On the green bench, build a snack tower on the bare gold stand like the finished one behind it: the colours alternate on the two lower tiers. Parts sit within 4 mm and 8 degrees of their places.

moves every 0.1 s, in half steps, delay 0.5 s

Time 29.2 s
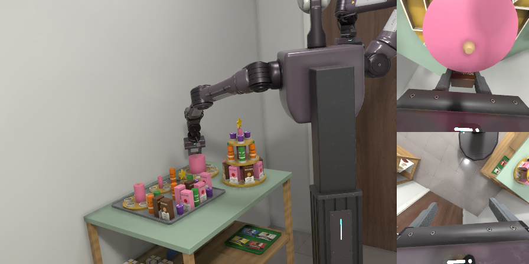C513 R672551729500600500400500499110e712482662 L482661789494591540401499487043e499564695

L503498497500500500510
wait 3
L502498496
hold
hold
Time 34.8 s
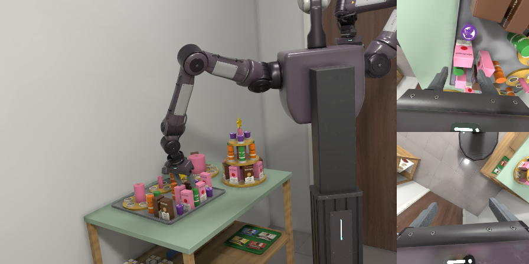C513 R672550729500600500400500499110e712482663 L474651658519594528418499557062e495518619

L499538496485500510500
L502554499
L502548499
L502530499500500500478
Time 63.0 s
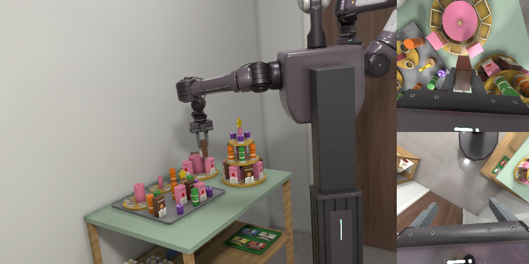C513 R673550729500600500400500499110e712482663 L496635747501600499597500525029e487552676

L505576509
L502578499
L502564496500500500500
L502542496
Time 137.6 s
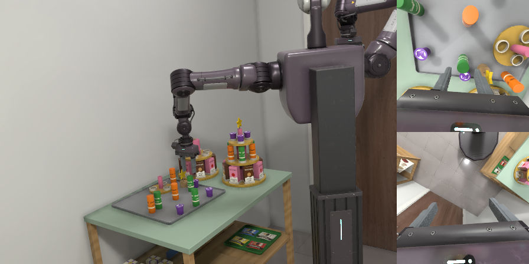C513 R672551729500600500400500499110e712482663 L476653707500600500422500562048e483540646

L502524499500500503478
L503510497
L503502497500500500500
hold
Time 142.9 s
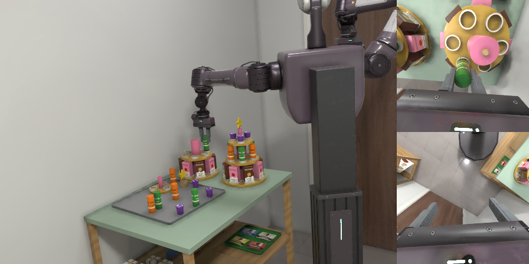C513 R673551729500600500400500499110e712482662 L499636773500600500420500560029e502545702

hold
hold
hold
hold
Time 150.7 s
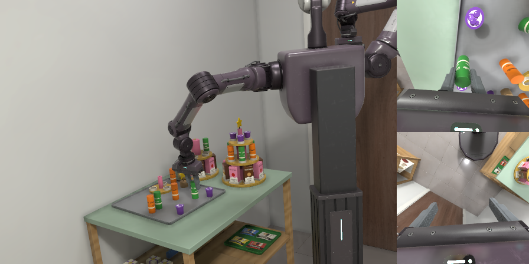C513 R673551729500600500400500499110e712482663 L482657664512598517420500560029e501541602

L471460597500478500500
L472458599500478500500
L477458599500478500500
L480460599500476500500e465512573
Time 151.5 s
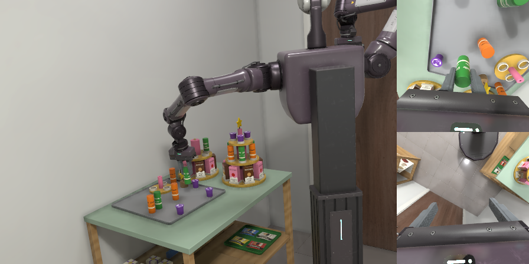C513 R672550729500600500400500499110e712482663 L473646693509598519409500541029e490546619

L497472606501476502500
L500472606501476502500
L503472604501476502500
L505472604500476500500
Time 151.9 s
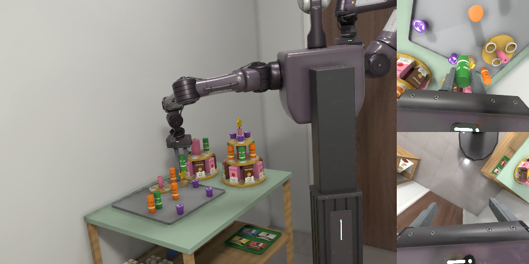C513 R673551729500600500400500499110e712482663 L470639713506598520404500526029e485547632

L510472603500478500500
Re497498503 L513472603501478502500e528484608
L516480598501478502500
L515486590501480502500
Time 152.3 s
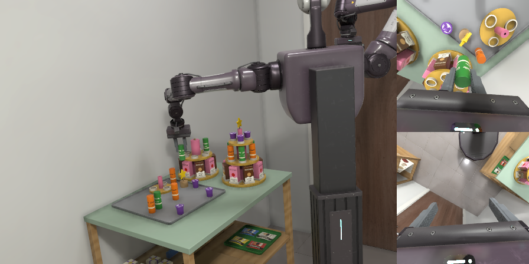C513 R672551729500600500400500499110e712482663 L468633738502598521400500508029e482545653

L514512565500486500500
L511532540501490502500
L504536517
L501528502
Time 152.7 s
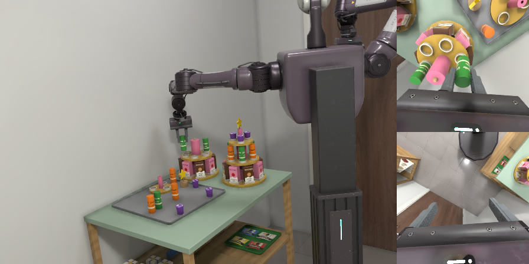C513 R672551729500600500400500499110e712482662 L470628761498598520401500490029e486542676

L502514496
hold
hold
hold
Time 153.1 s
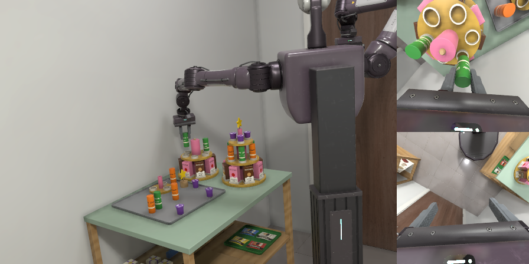C513 R673551729500600500400500499110e712482662 L473632777495598520403500478029e495544694

hold
hold
L503500497
L506504498
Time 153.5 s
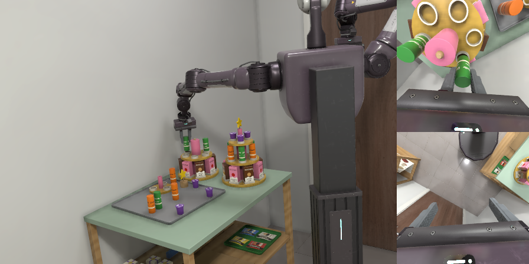C513 R672550729500600500400500499110e712482662 L473635777495598520403500478029e495545694

L506506498
L503506497
L502508496
L502508496
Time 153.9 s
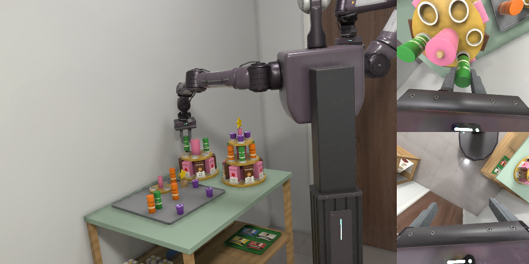C513 R673551729500600500400500499110e712482662 L473635778495598520403500478029e495545694

L503508497
L503506497
L503502497
hold
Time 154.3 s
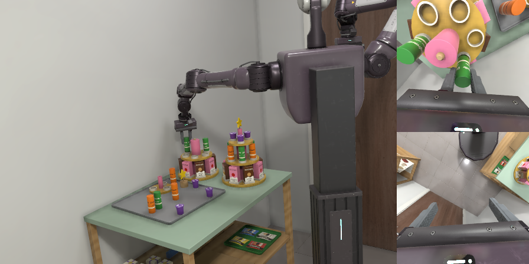C513 R673551729500600500400500499110e712482662 L473637778495598520403500478029e496546695

L503498497
hold
L502498496500500500510
hold
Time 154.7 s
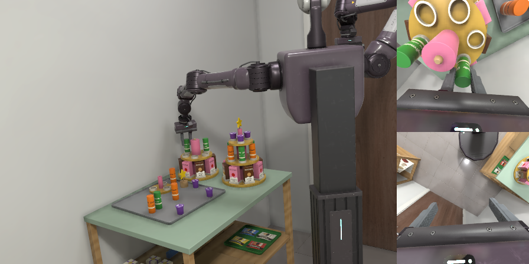C513 R672550729500600500400500499110e712482662 L473639778495598520403500478029e496547695

hold
hold
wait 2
L502472499
L503446497
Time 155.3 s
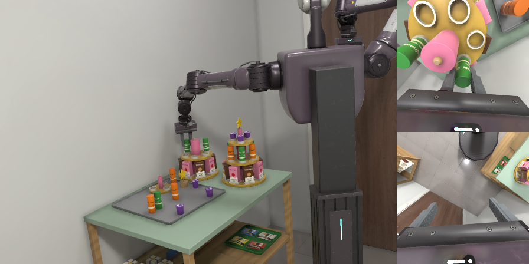C513 R672551729500600500400500499110e712482662 L473639778495598520403500478030e496547695

L503434495
L501436486
L496456461e480478465
L492482433499500498509
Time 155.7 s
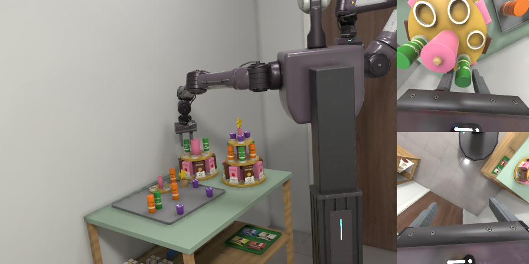C513 R672551729500600500400500499110e712482662 L473639777495598520403500478039e496547695

L488508410
L486524398
L485532394
L486532396
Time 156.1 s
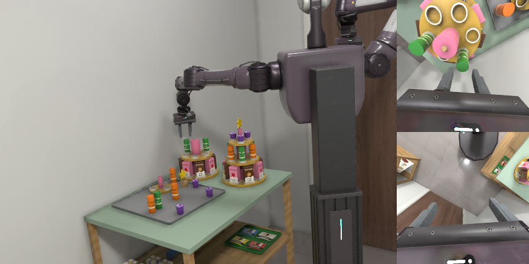C513 R673551729500600500400500499110e712482662 L473626776495598521403500478039e494543692

L489534396
L487534397
L486536396
L485536394e510510414
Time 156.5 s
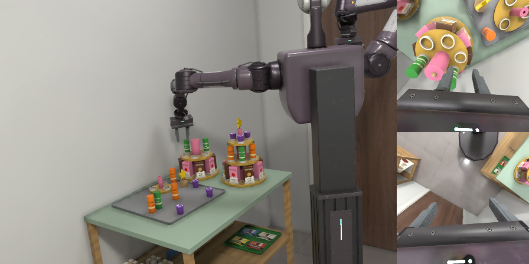C513 R672550729500600500400500499110e712482662 L469630753495598520403500478048e484543668

L485534394
L486534396
L486536393
L487534400e523502432
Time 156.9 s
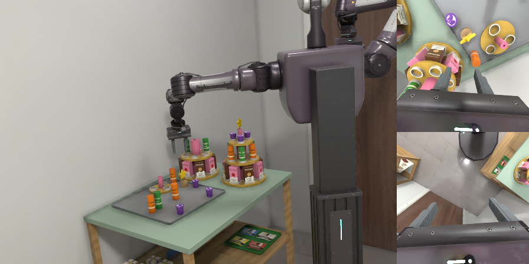C513 R673551729500600500400500499110e712482662 L466637733495598520403500478048e482545652

L487530408
L489526420
L493518440
L497510463
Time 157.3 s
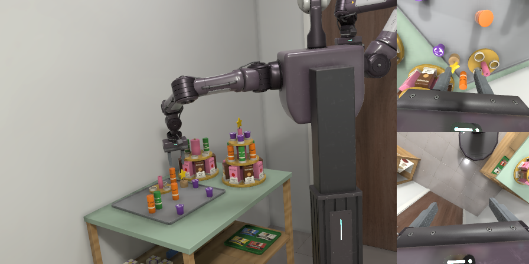C513 R672550729500600500400500499110e712482663 L462645710495598520403500478048e485546633

L498504483
L500500494
hold
hold
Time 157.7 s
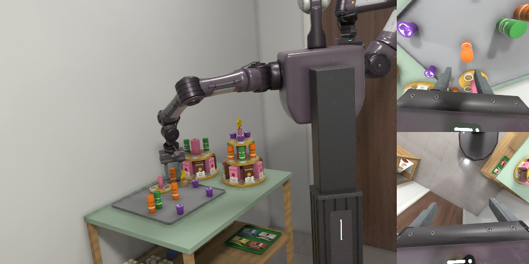C513 R673550729500600500400500499110e712482663 L458652691496598520403500478048e490546620

L503516497
L503534497
L502546499
L502548499e491518521
L502538499e495516515
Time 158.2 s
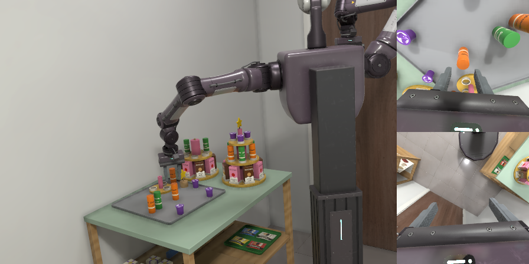C513 R673551729500600500400500499110e712482663 L458653688496598520403500478048e491545618

L500522497501500502478e495508512
L503510497e497502508
Le498500504
hold
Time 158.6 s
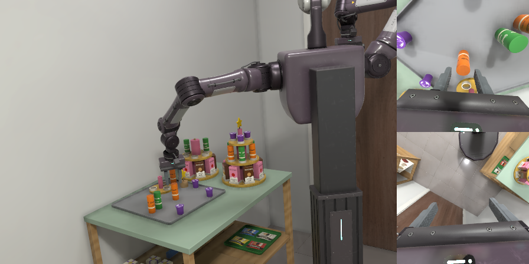C513 R672550729500600500400500499110e711482663 L458661688496598520403500478048e489547622

L502500499
hold
hold
L502500499500500500495
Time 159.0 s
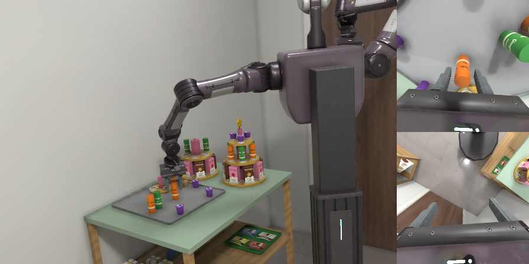C513 R672550729500600500400500499110e712482663 L458666688495598520403500478048e488548624

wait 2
L502478499
L502458499
L502456496
L503466497
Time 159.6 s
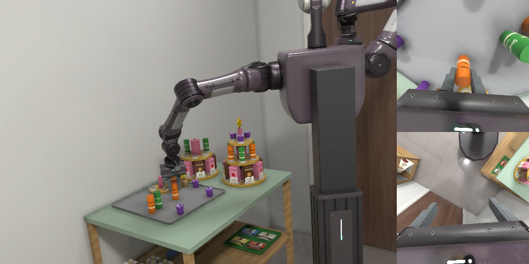C513 R673551729500600500400500499110e712482663 L458666688495598520402500478029e488548624

L502480499
hold
hold
hold
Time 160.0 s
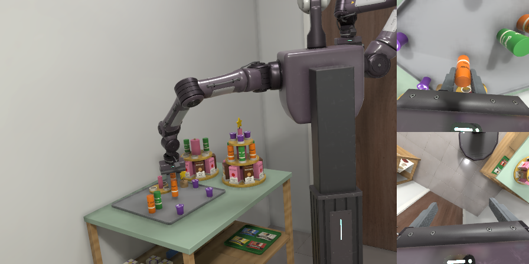C513 R672551729500600500400500499110e712482663 L458660688495598520403500478029e489547622

L513490518
L524478537
L536468559500502500500
L543462577e486510533
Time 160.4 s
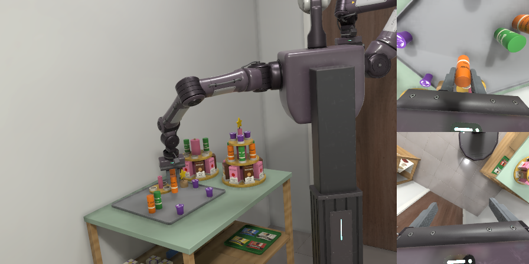C513 R672551729500600500400500499110e712482663 L458657688495598520402500478029e490546620

L547460584500504500500
L547458584
L548458583500502500500
L548458583500504500500
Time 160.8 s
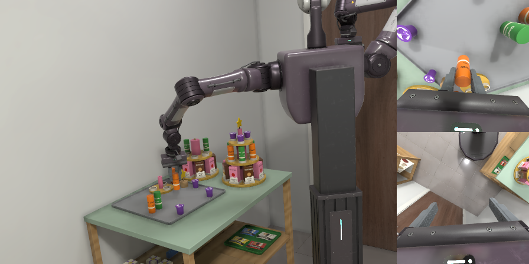C513 R672550729500600500400500499110e712482663 L462653696496598520402500478029e489546622

L548458583
L547458584500502500500
L547458584500504500500
L548460583
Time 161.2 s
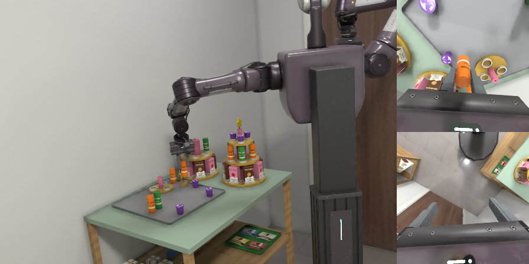C513 R672551729500600500400500499110e712482663 L471646712496598520402500480029e486547630

L548464583502502499500
L547470584502504499500
L543482577
Re498500504 L539492567501502502500e514486578
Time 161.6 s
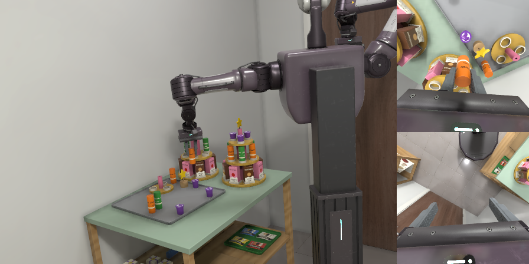C513 R673551729500600500400500499110e712482663 L481637731496598520402500482029e483546645

L528502544501502502500
L515508527
L507520508
L503522500
